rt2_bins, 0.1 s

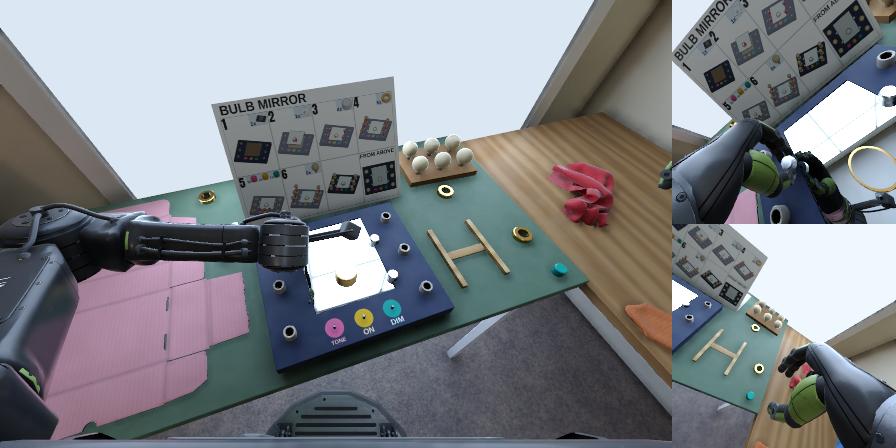R 361 -482 304, -1 1 -100, 98 20 -1, 45, tips 15 17 124, 24 77 125, 7 77 125, -10 40 66, -22 39 60. L 419 82 63, 0 1 -100, -97 -26 0, 15, tips 15 -30 124, 23 -61 125, 6 -60 125, -10 -43 56, -22 -42 51. Base. Head 0 52. Camera 97 -2 578, 62 0 -78, 0 -100 0

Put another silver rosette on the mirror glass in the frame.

0 128 128 128 128 128 128 135 128 128 128 128 128 128 128 128 128 128 128 128 128 128 128 128 128 124 128 128 128 254 128 128 128 128 128 128 128 128 128 128 128 128 128 128 128 128 128 128 128 128
